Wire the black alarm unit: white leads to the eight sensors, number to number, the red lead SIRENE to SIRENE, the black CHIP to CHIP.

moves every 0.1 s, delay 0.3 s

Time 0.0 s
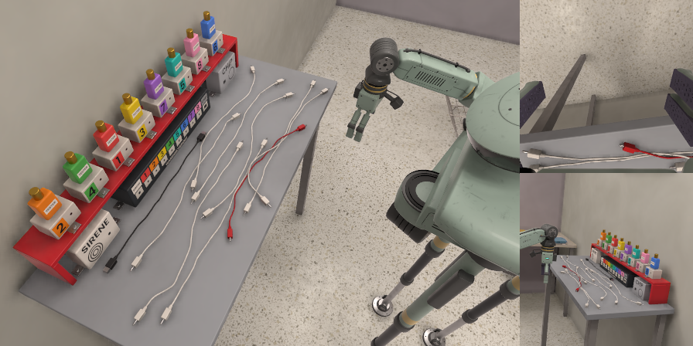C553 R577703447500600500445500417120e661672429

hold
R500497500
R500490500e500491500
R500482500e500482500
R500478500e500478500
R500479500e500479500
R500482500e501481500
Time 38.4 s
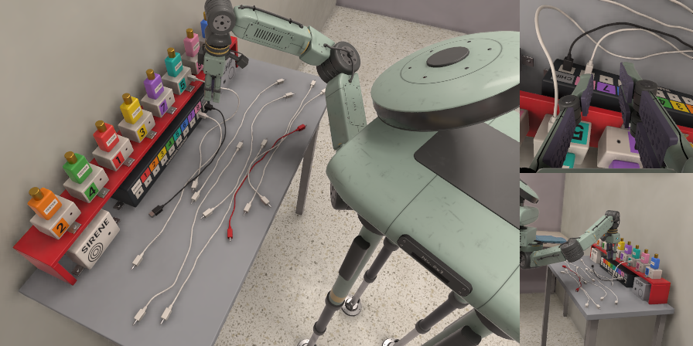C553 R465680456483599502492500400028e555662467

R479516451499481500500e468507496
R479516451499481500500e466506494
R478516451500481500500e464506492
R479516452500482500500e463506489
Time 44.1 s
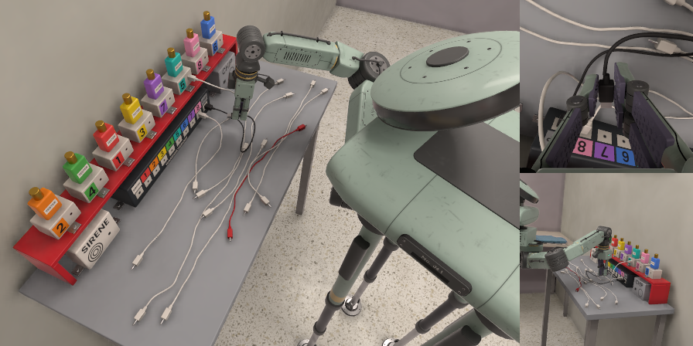C553 R486702463484599500499500400016e581671468

R519502548501513500500e507502498
R499507546501514500500e492501503
R478512539501513500500e473500509
R464514529501510499500e463500511
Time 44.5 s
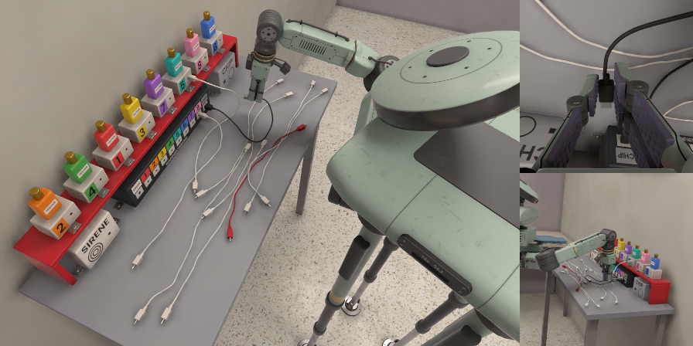C553 R497702481484599502482499402016e591673466

R461513520501506500500e462502510
R467509513e468501507
R476506508e478501504
R486502503
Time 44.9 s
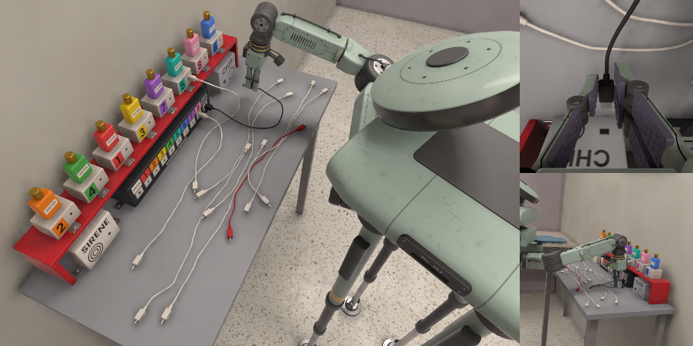C553 R492707501486599505462499408016e582673468

hold
R499500500
hold
R499500500
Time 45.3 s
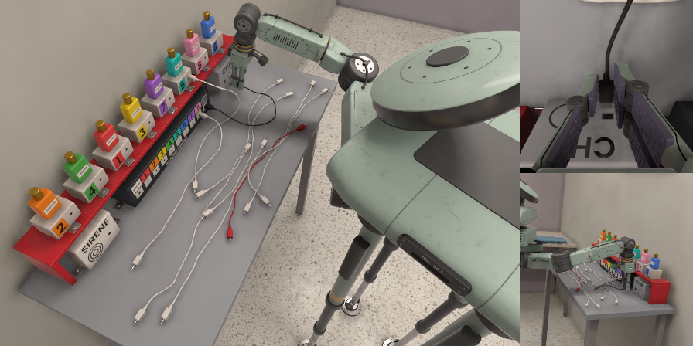C553 R482710506486599506460500408016e572674471

R497501500
R496501501
R495501502
R495500502
R495500501
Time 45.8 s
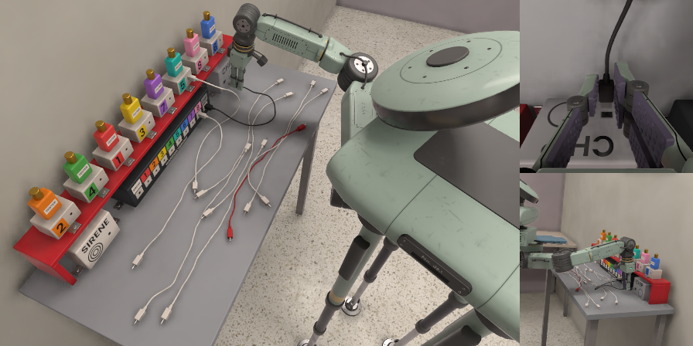C553 R481710506485599506460500408016e571674471

R495500502
R495500502
R496500502
R496500502
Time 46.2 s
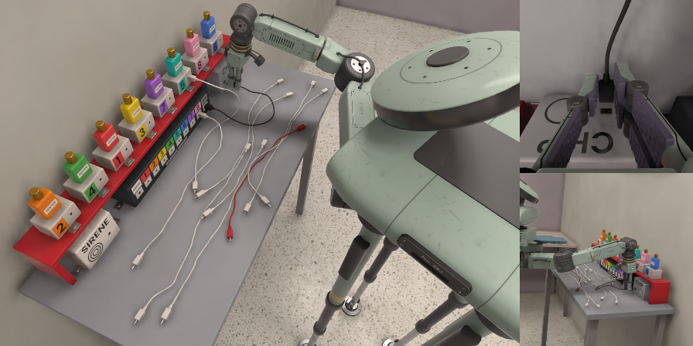C553 R479710506486599506460500408016e569674471

R495500502
R495500502
R494500502
R493500503
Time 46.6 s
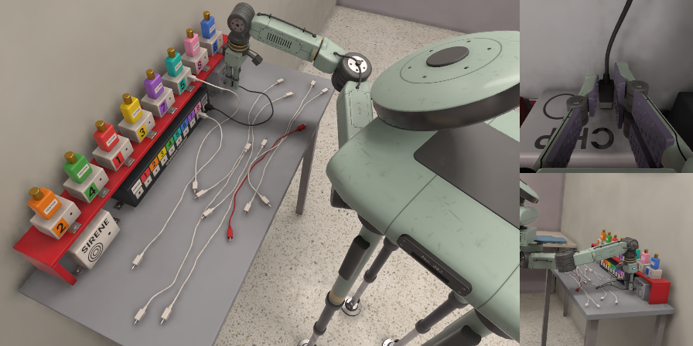C553 R477710507486599506460500408016e567674471

R493500503
R492500503
R491500504
R490501504
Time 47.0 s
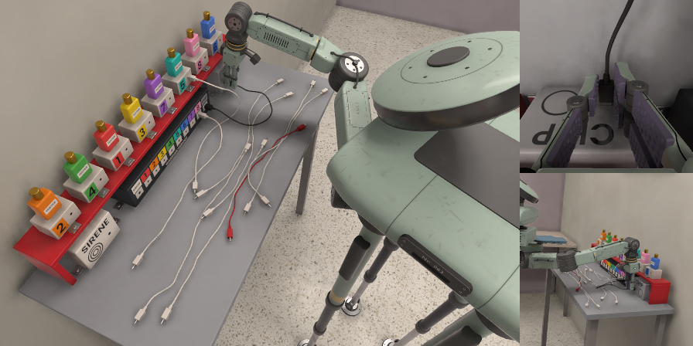C553 R476710508487599506460500408016e564674471

R490501504
R491501504
hold
hold
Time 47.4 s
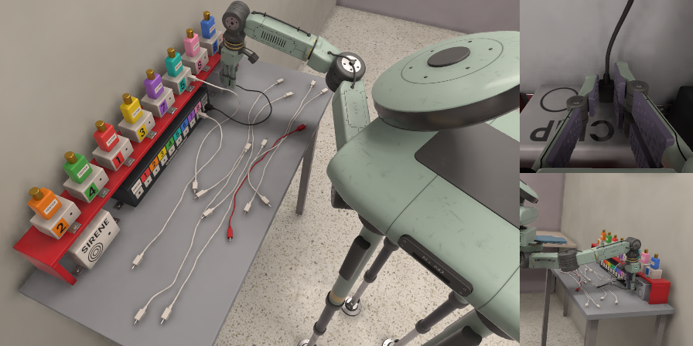C553 R474710509487599505460500408016e562674471

R495501502
R499501500501501503512
hold
hold
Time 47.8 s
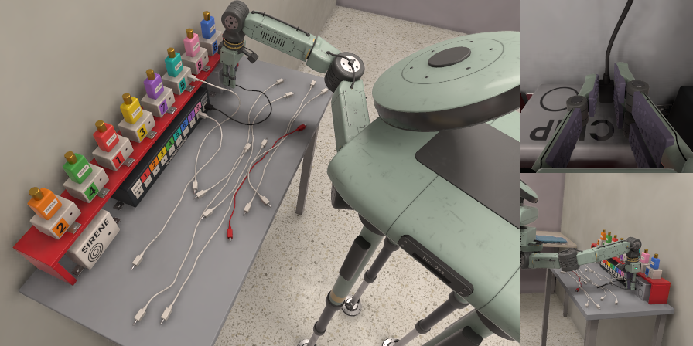C553 R474710509488599505460500408016e561674471

R498500500501500501500
hold
hold
hold
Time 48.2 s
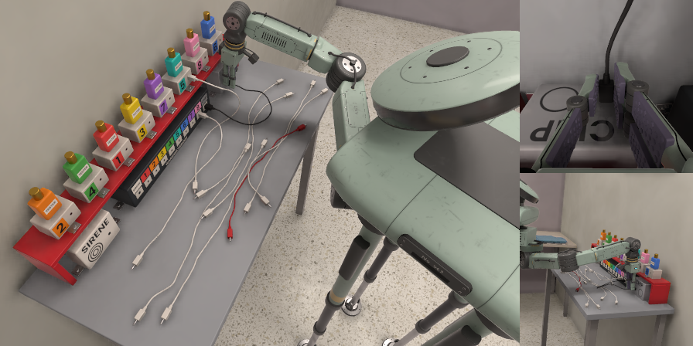C553 R474710509486599506460500408016e563674471

hold
R501499500500500500496
R504492498e504493498
R508484496500499500500e506489497
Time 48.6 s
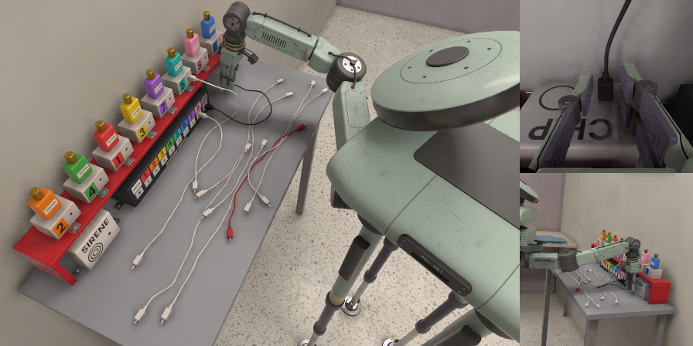C553 R474710508486599506460500408028e563674471

R518479491500493500500e517491496
R525479485500486500500e525494496
R525479477499483500500e526494495
R522478470499481500500
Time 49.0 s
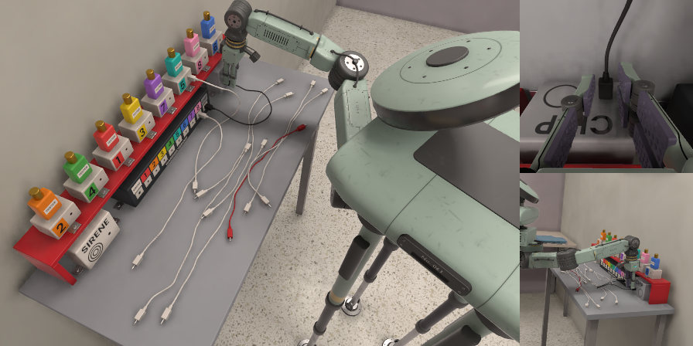C553 R476706508486599506460500408024e565672471

R516478466500481500500
R513479465500481499500
R511479463499481499500e510494496
R509479462499481500500e508491495
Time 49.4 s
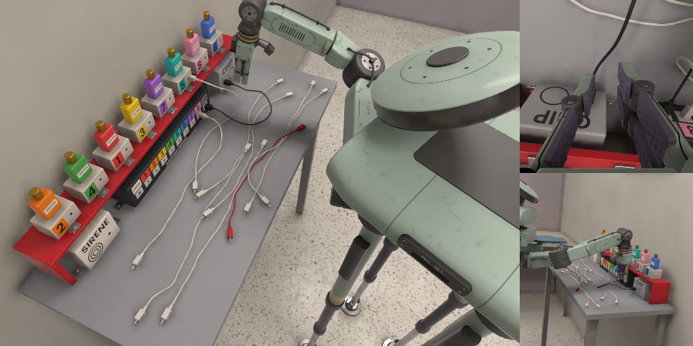C553 R485698500484599503480500402024e575669469

R504483462499481500500e506484493
R497488460499481499500e501484494
R490492458499481499500e492490498
R485496459499481500500e485497502
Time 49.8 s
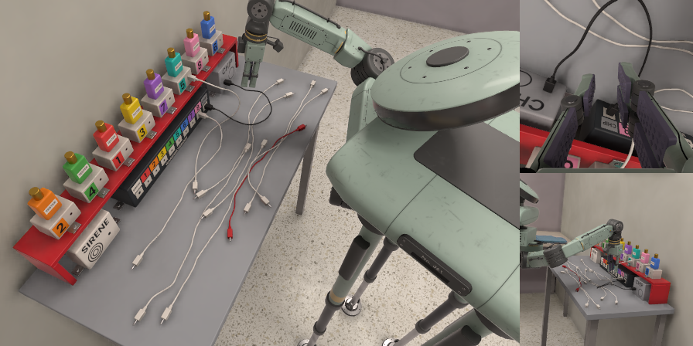C553 R491689485484599499508500400024e581667467

R483498461500481500500e481500504
R483498461500481500500e479499504
R483498460499481500500e477499503
R482499460499481500500e475498502
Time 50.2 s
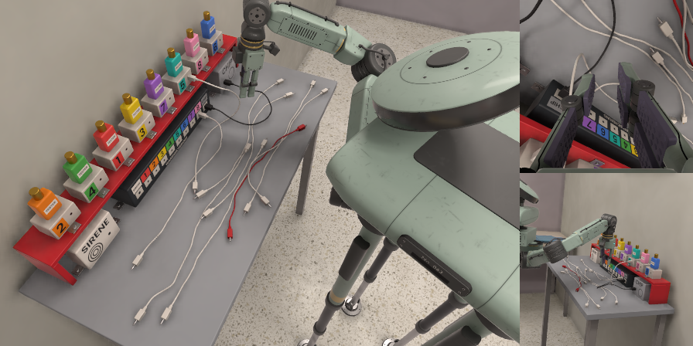C553 R488684465486599494539500408024e578662465

R482499460500482500500
R483498460500482500500
R483498460499481500500
R483498460499481500500e469497498
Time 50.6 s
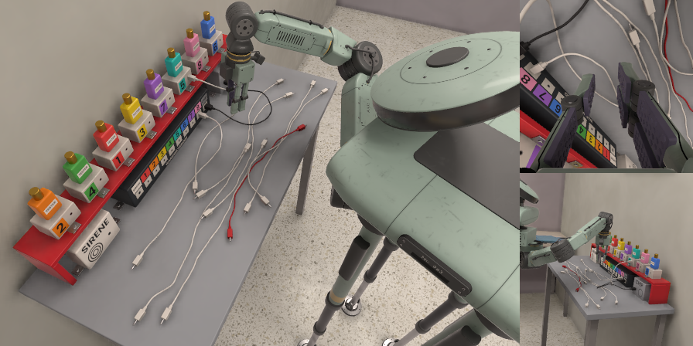C553 R480683448488599490563500423024e568661467

R483499461500482500500e469495496
R483500461500481500500e467497495
R480507463499481500500e465502495
R479515469499482500500e466507496
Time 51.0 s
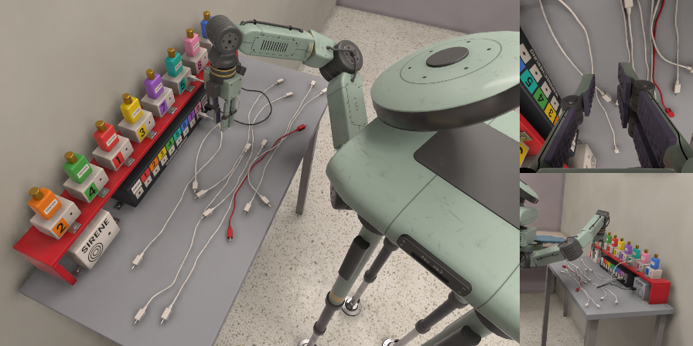C553 R473682430492599487582500443024e555660466

R479525477500482501500e469514498
R479532485500481501526e473520500
R479536489499481500500e475523500
R480535491499483500500
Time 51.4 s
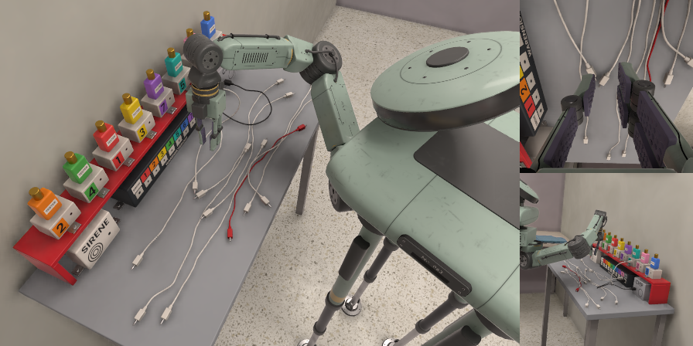C553 R465684416495599485594499465024e539660464

R484530492500488501500
R488523494500494501500
R493512497500498500500
hold
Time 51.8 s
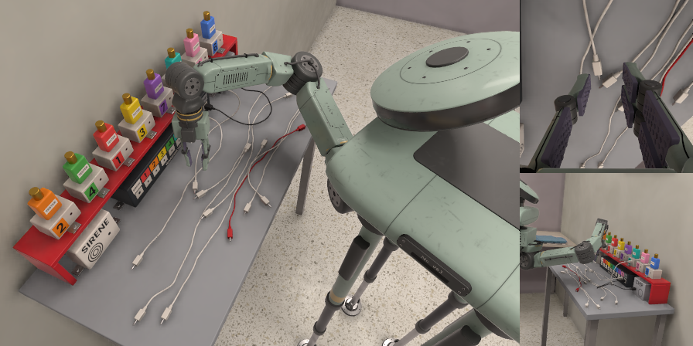C553 R455700409500599484600499496038e528669464

R500500500
hold
hold
hold
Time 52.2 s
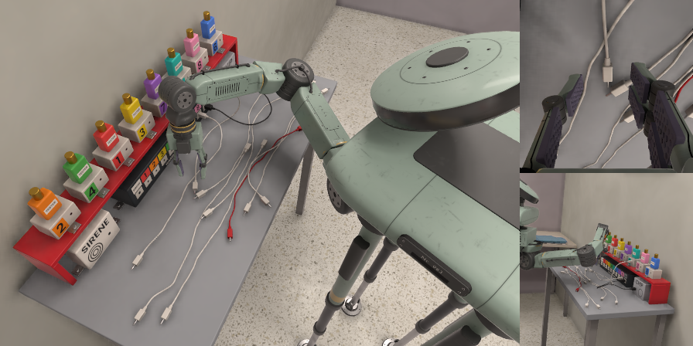C553 R452706407501599484600499502050e524673463

R501506500500498501470
R501513499500497501500
R501519499500497500500e502507503
R501521499500497500500
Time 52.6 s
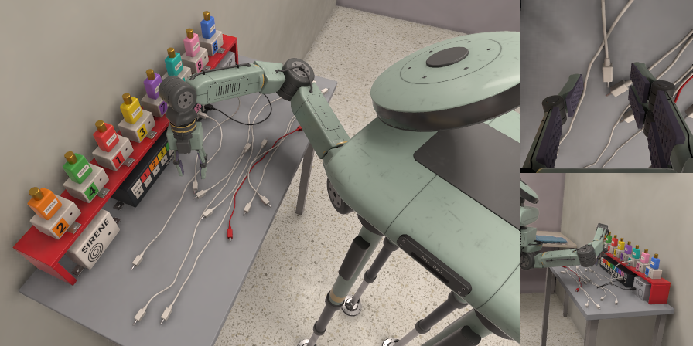C553 R452707407501599484600500502050e524673463

R501518499
R500514500
hold
R500502500
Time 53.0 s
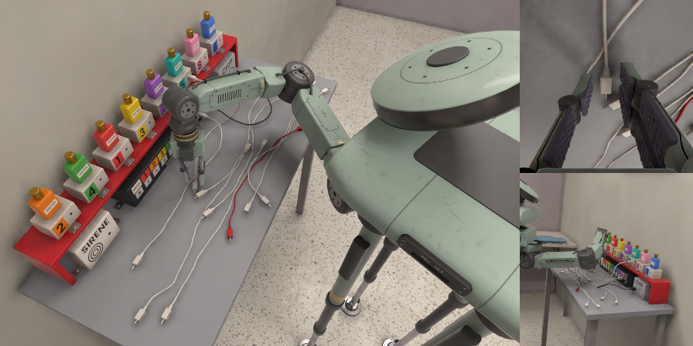C553 R453715406501599484600500507024e525677465

R500500500500500500480
hold
hold
hold
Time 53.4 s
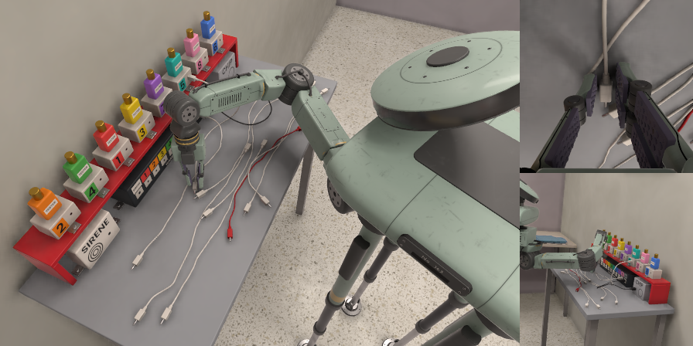C553 R452717407501599484600500507020e525679465

hold
hold
hold
hold
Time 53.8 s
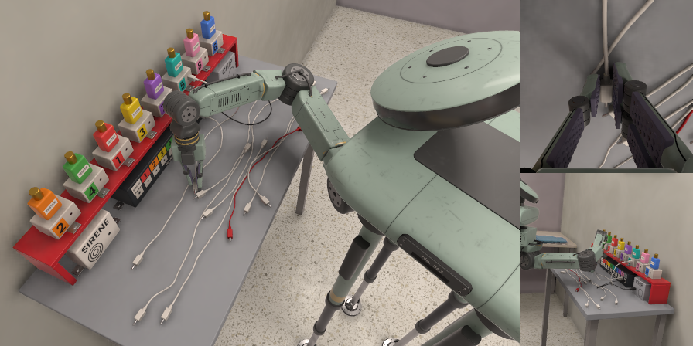C553 R452717407501599484600500507013e525679465

R500493500500502500500
R500486500500504500500
R500485500501509500500
R500488500501515500500e505487499
R500489501500518500500e508487500
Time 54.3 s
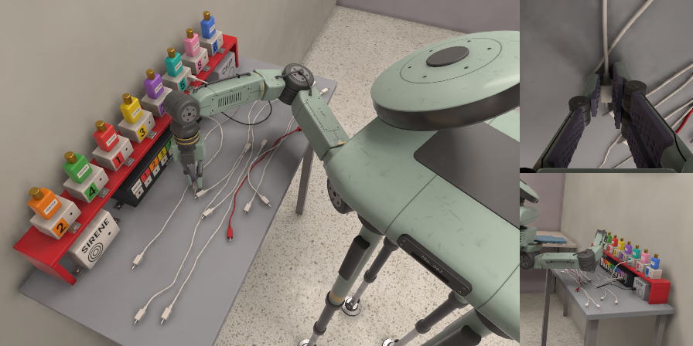C553 R452716407501599484600500505013e525679465

R501489502499519500500e509487500
R501490504499518500500
R502491505500518500500
R503493507500518500500
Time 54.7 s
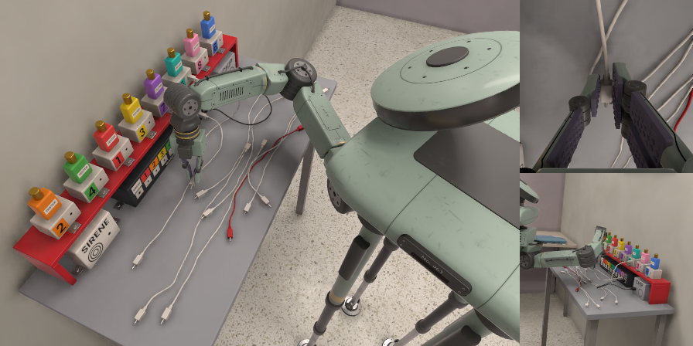C553 R452710407497599485599500485013e527673464

R503494508500519500500
R503495509500519500500e513488500
R504496509500519500500
R504496509500518500500
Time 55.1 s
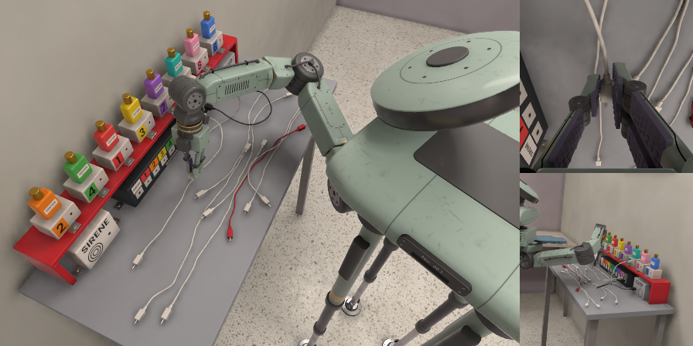C553 R453706409493599486591500459013e531669465

R504497510500518500500
R503498510500518500500
R503498510500518500500
R504499510500518500500e508501502
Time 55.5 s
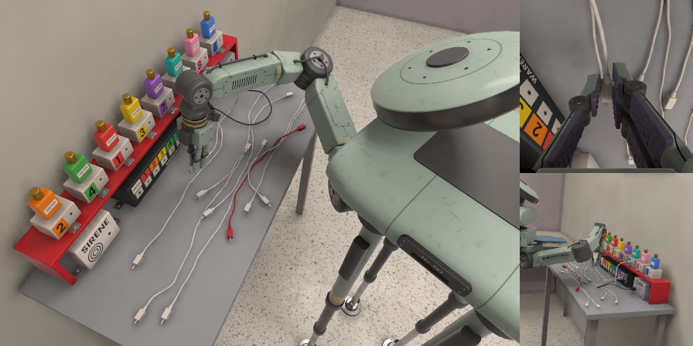C553 R455704413489599488576500435013e537665465

R504499510500518500500e505505503
R504499510500518500500
R504499511500519500500
R504500511500519500500
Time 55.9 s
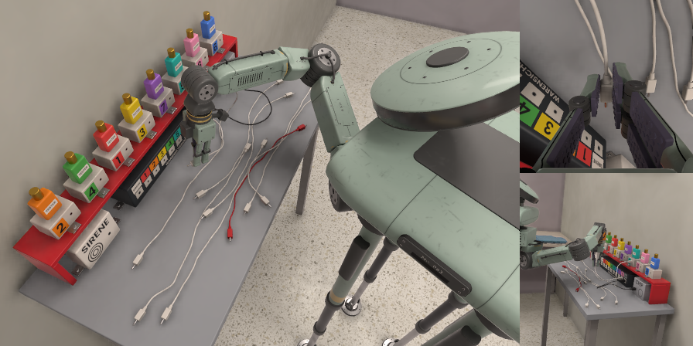C553 R456704417486599492555500417013e541664466

R503500510500518499500
R502500511500518499500e503503502
R501500511500518500500e502507503
R501502511500518500500
